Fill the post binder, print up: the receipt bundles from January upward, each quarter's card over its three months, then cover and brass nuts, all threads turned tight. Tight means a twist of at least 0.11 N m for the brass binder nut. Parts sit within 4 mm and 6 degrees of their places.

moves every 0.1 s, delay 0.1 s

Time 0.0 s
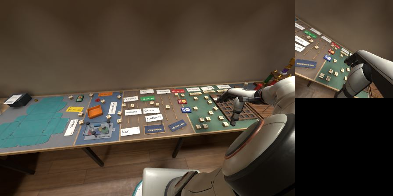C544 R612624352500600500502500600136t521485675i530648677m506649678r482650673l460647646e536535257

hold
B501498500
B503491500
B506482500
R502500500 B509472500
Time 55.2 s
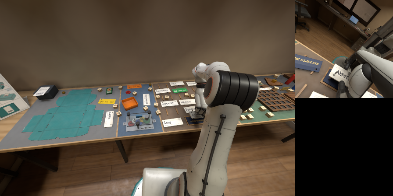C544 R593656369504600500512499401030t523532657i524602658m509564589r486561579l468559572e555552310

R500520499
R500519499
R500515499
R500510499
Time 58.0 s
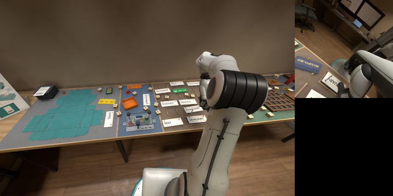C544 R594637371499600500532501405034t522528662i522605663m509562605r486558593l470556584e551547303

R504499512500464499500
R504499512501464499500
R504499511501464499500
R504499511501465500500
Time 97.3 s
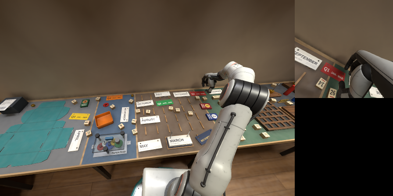C544 R618653431500600500500500600027t523533655i523600657m509562605r486557594l470555584e570558310

R472515475500502500500i501496500
R482516484499501500500t500502500
R492517493t500503500i500499500
R498518498t500503499i500498499
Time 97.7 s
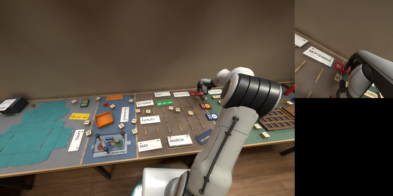C544 R608660422500600500503500600023t523535655i524596657m509562605r486557594l470555584e566553306

R500519499t500504499i500496499m500500496r500501496l500501497
R500519499t501501500i499500500m500500501r500501500l500500501
R500517499i500501500r500500501l500500501
R500509499
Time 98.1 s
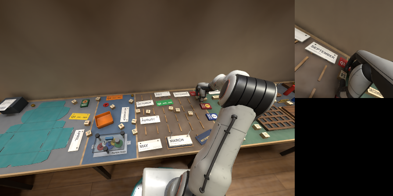C544 R608669422500600500503500600019t524538654i524594656m509562604r486558592l470556584e568556309

R499503499
hold
Rt500503500i500498500
Rt500505500i500496500
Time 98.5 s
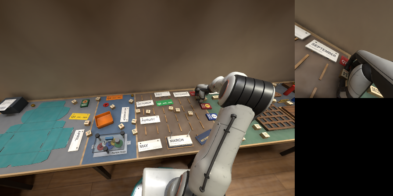C544 R608671422500600500503500600019t524538655i524595656m509562606r486557594l469555585e568556309

Ri500496500
Rt500503500i500495500
Ri501495500
Rt500497500i500500501
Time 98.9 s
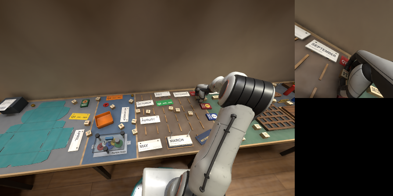C544 R608671422500600500503500600013t524542655i525591657m509562606r486557594l469555585e568556309

Rt500499499i500499499m500500499r500500499l501500499
Rt500503498i500497498m500499495r500500496l501501496
Rt501505499i501495498
Rm500500495r500500496l501501496
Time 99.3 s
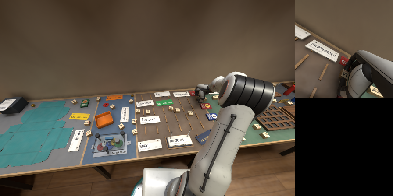C544 R608671422500600500503500600012t524542654i525590656m509561602r486557590l470556581e568556309

Rt500504499m500500495r500500496l501501496
Ri500496499r500500496
Rm500500496r500501496l500501497
Rm500500496r500501496l500501497
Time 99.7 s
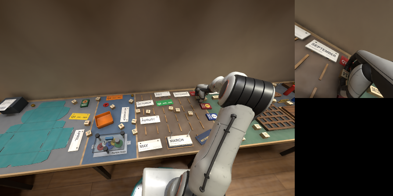C544 R608671422500600500503500600012t524542654i525589656m509561596r486557586l470557577e568556309

R498497499
R497496499m500500496r499501496l500501497
R497497499
Rm500501497r499501497l500501498
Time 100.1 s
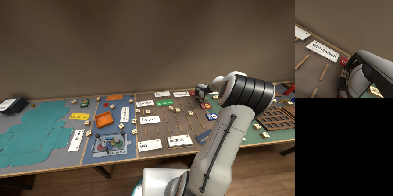C544 R607670422500600500503500600012t524542654i525589656m509561592r486558581l469559574e567556309

Rm500502498r500502498
hold
R498499499
R492499499
R486499499
